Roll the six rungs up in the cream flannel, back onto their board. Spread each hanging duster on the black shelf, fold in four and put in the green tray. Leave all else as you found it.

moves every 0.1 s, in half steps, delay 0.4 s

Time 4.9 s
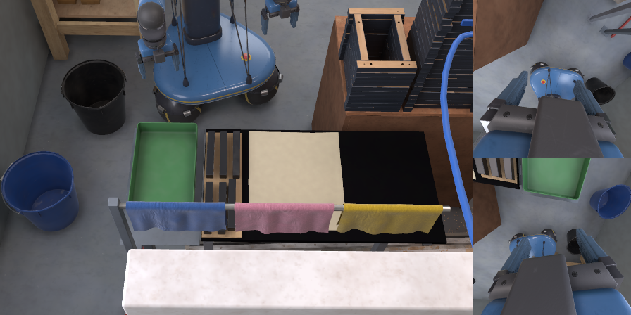C558 R446831534500600500405500468094e438797609 L542845594500600500405500468094e536807671

hold
B502500498
B506500494
B511500489
B517500484
B522499479
B526499474
B529499471
B532499468
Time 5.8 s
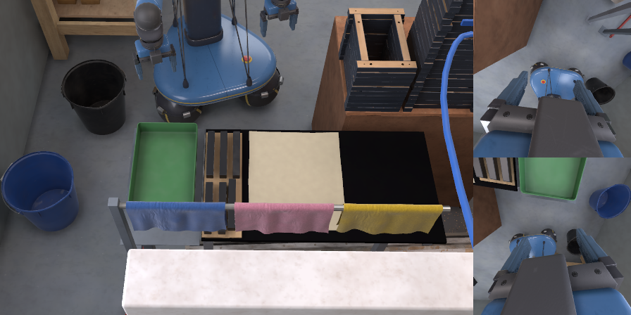C558 R443831532500600500405500470094e437797608 L540844590500600500405500470094e537807668

B534499466
B535499465
B535499465
B535499466
B533499467
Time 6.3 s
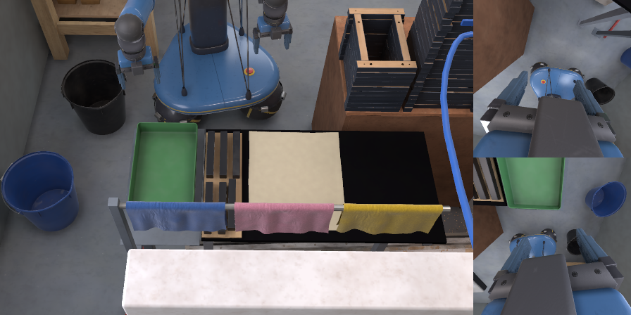C558 R432831522500600500402500479094e433797598 L534844571500600500402500479094e538807648

B530499470
B527499473
R500498503 L500498503 B523500477
B518500481
B513500487
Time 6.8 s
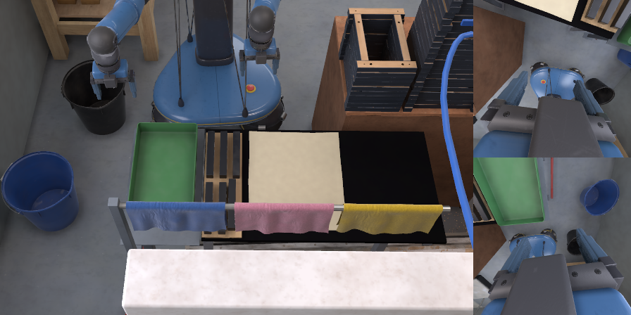C558 R413831510500600500400500494094e426797586 L522845543500600500400500493094e537807621

B508500492
hold
B505502500
B511505501
B519508500
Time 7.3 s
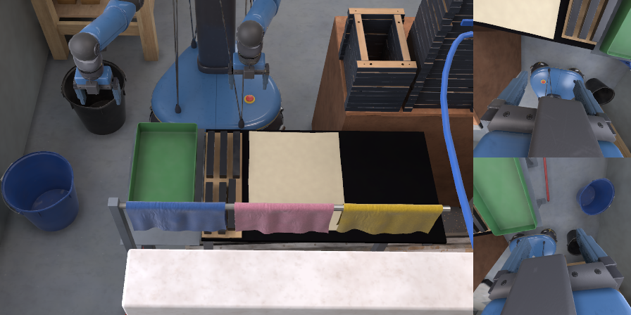C558 R404831505500600500400500501094e421797579 L514845530500600500400500501094e535807605

B526511500
B530513501
B532513501
B531513500
B529512500
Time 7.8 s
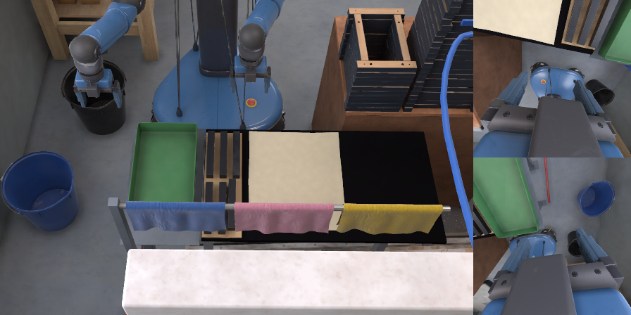C558 R406831500500600500400500501094e423797575 L516844525500600500400500501094e536807600

B525511500
B521509500
B515506500
B507503500
hold
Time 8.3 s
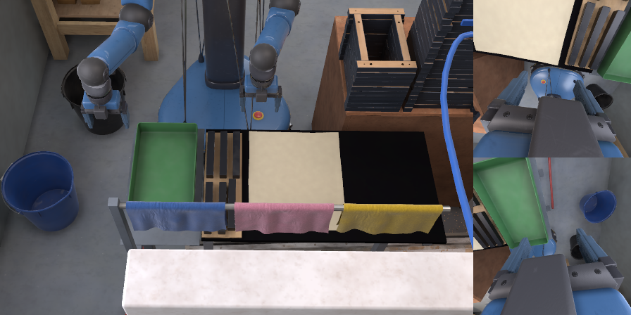C558 R412831483500600500400500501094e430797557 L523845509500600500400500501094e543807583

B500500500
B501500500
B503501500
B504502500
B505502500
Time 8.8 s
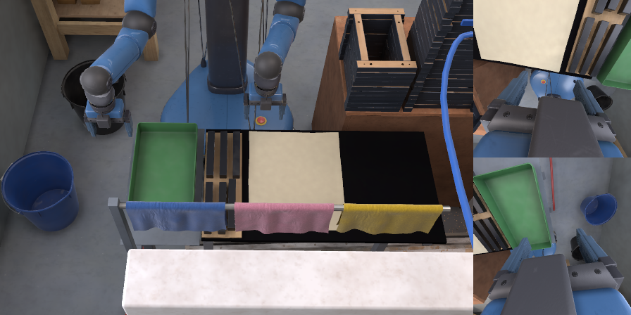C558 R415831477500600500400500501094e433797551 L526845502500600500400500501094e546807576

B506502500
B506503500
B506503500
B507503500
B508503500
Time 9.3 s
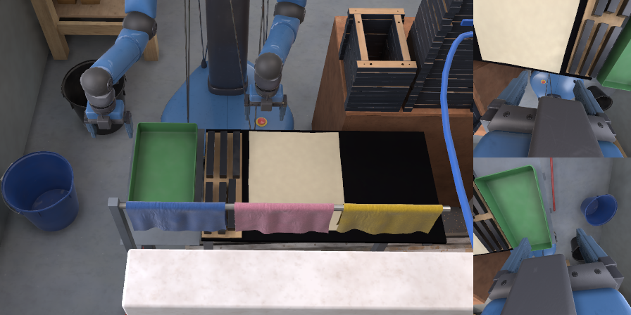C558 R416831475500600500400500501094e433797549 L527845500500600500400500501094e547807575

B508504500
B508504500
B509504500
B509503500
B509504501
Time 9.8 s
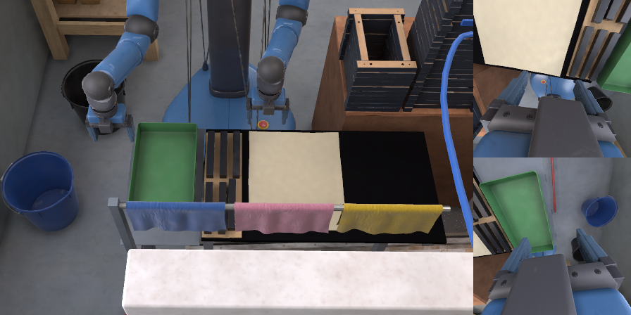C558 R418831471500600500400500501094e435797545 L528845496500600500400500501094e548807571

B510504501
B510504500
B510504500
B510504500
B510504500
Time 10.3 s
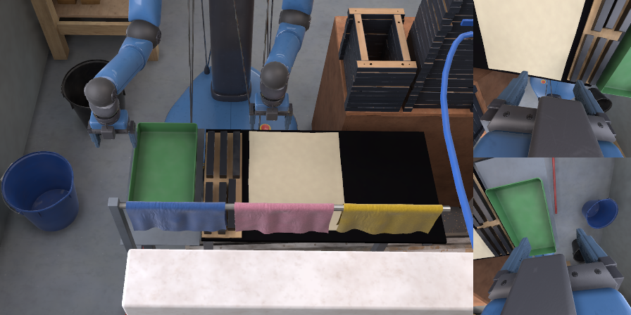C558 R420831466500600500400500501094e437797540 L530844492500600500400500501094e550807566

B509504500
B509504500
B508504500
B508504500
B508503500
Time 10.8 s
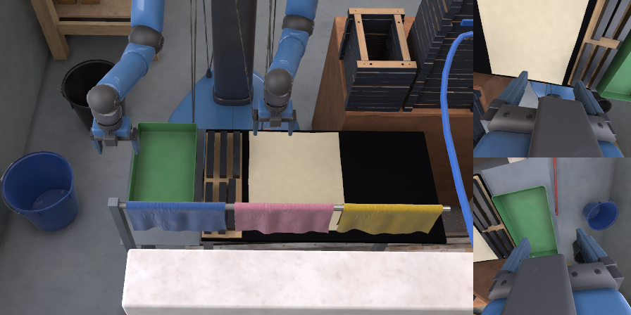C558 R422831460500600500400500501094e439797535 L533845486500600500400500501094e553807561

B508503500
B507503500
B506503500
B505502500
B504502500
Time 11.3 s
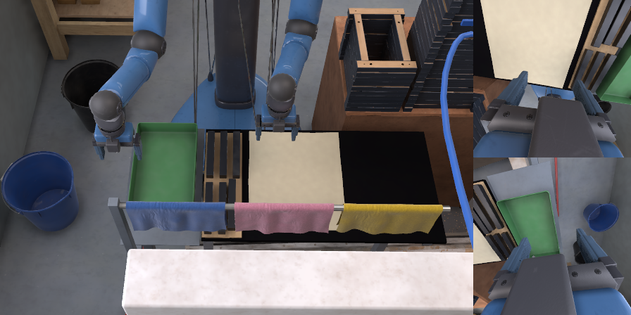C558 R424831456500600500400500501094e441797530 L535844481500600500400500501094e555807556

B504501500
B503501500
B502501500
hold
hold
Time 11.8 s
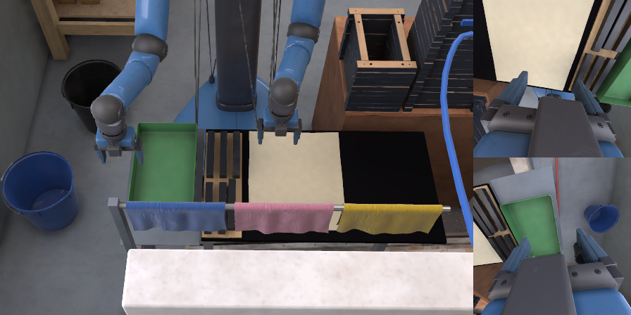C558 R425831453500600500400500501094e443797527 L536845478500600500400500501094e556807553

hold
hold
hold
hold
hold
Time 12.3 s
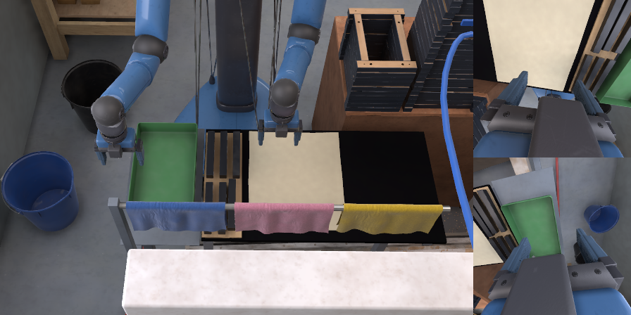C558 R426831452500600500400500501094e443797526 L536845478500600500400500501094e556807552

hold
hold
hold
hold
hold
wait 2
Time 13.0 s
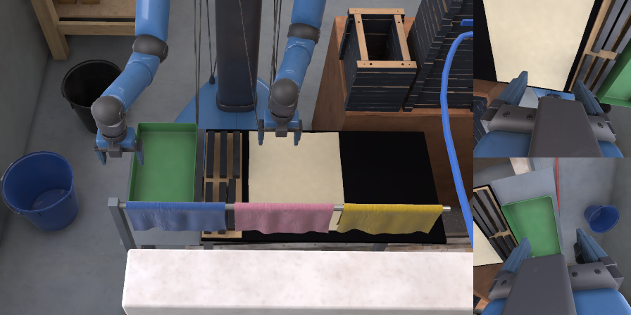C558 R426831452500600500400500501094e443797526 L536845478500600500400500501094e556807552

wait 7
R500504500 L500504500
R500516500e500516500 L500516500e500516500
R500532500e500534500 L500530500e500534500
R500544500e500544500 L500544500e500542500
R500550500e500544503 L500552500e500542503
R500548500e500542503 L500548500e500542503
R500540500e500540500 L500540500e500540500
R500538500e500540500 L500538500e500540500
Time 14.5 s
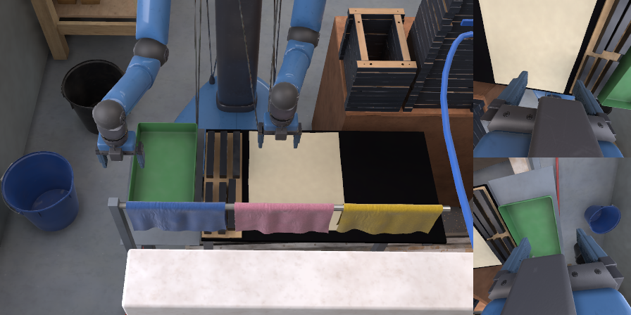C558 R426836452500600500400500501094e443801526 L536850478500600500400500501094e556811552

R500538500e500540500 L500538500e500540500
R500532500e500540500 L500532500e499540499
R500518500e500530497 L500518500e499532496
hold
hold
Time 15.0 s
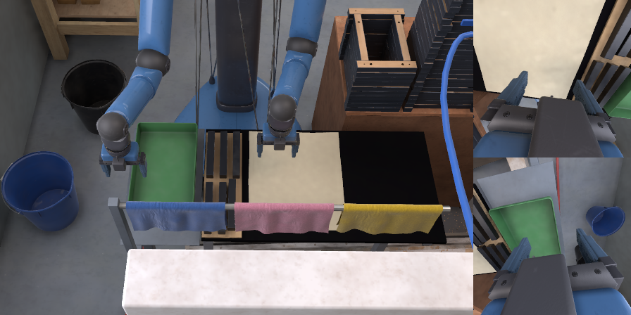C558 R426849452500600500400500501094e443813526 L536862478500600500400500501094e557822552

hold
hold
L499500501
L491500503
L483502505500500503500
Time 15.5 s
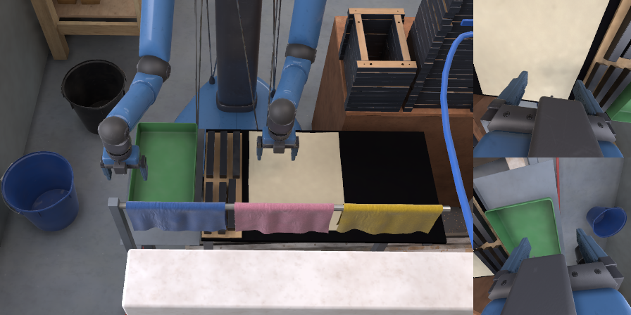C558 R426852452500600500400500501094e443819526 L536866478500600500400500501094e556829552

L469506510500500506500
L456508514500500508500
L446508518501500510500
L437508521500500511500
L432510521500500511500
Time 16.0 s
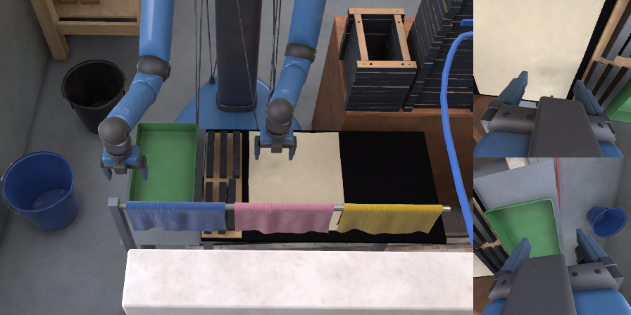C558 R426852452500600500400500501094e443819526 L534866478499600500400499501094e556829552

L429510524501502513500
L430508522500502514500
L434510521501500513500
L443508518500500511500
L451506516500500508500
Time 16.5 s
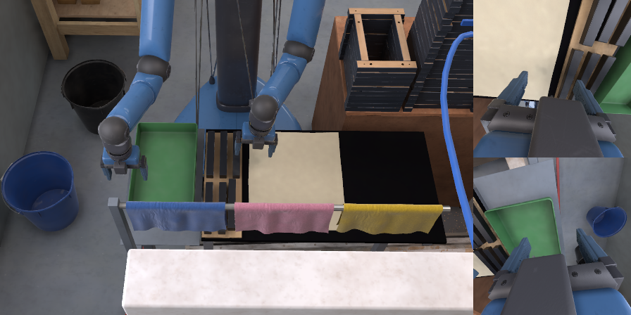C558 R426852452500600500400500501094e443819526 L517869484489599500401489501094e555829555

L464504512501500507500
L479502506500500506500
L490502504
hold
hold
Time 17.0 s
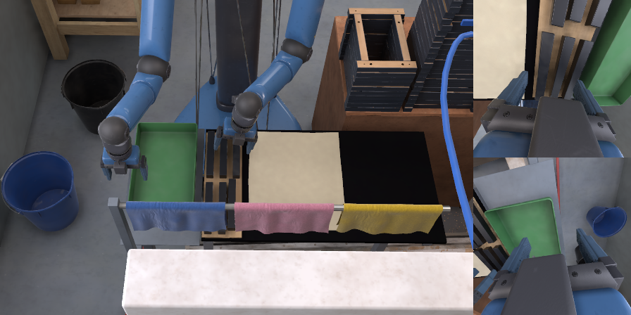C558 R426852452500600500400500501094e443819526 L501871489480598500402479501094e553829556

hold
L500506500
L500516500
L500526500
L500530500
L499526501
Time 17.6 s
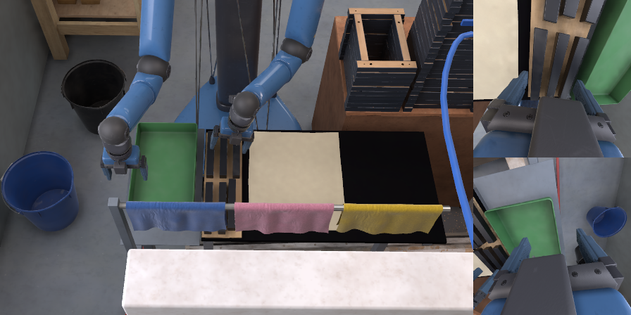C558 R426852452500600500400500501094e443819526 L499871489478597500403478501094e553829556

L497520500
L494512500
L492502500
L489498500
L484500501
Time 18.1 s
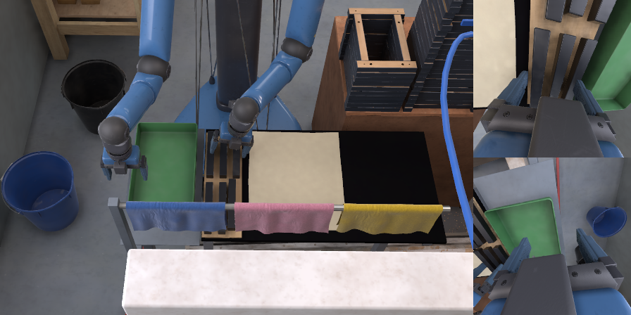C558 R426852452500600500400500501094e443819526 L498878490478597500403478501094e554829557

L483500502
L484500501
L486500500
L486500500
L489504500500500494500
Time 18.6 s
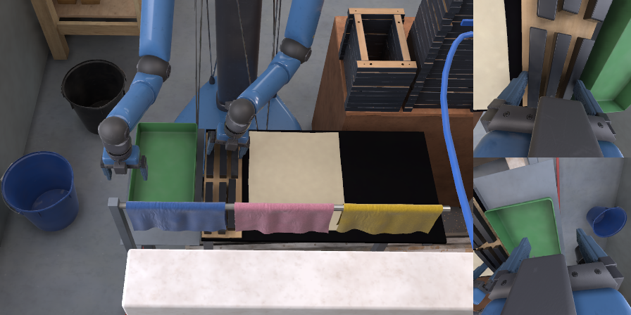C558 R426852452500600500400500501094e443819526 L495879490478597500403478501094e553829556

L494508500500500486500
L497510500499500479500
L500510500499500476500
L501510501499500479500
L501508501500500483500
